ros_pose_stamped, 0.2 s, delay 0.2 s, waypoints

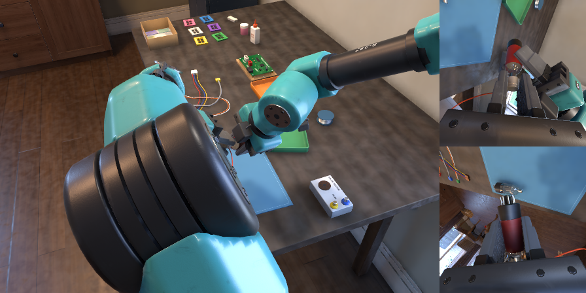R 753 50 165, 50 23 -83, -86 0 -52, 27. L 738 100 195, 9 -79 -61, 2 -61 79, 17. Camera 222 302 708, 68 -26 -69, -39 -92 -4
right_pose: {position: {x: 0.7526, y: 0.0497, z: 0.1648}, orientation: {x: -0.697, y: 0.656, z: -0.111, w: 0.267}}
right_gripper: {position: 0.0271}
left_pose: {position: {x: 0.7377, y: 0.0999, z: 0.1953}, orientation: {x: 0.897, y: 0.029, z: 0.038, w: 0.440}}
left_gripper: {position: 0.0171}

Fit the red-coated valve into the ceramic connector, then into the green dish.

right_pose: {position: {x: 0.7531, y: 0.0495, z: 0.1646}, orientation: {x: -0.700, y: 0.653, z: -0.114, w: 0.266}}
right_gripper: {position: 0.0004}
left_pose: {position: {x: 0.7423, y: 0.0910, z: 0.1889}, orientation: {x: 0.897, y: 0.029, z: 0.038, w: 0.440}}
left_gripper: {position: 0.0003}
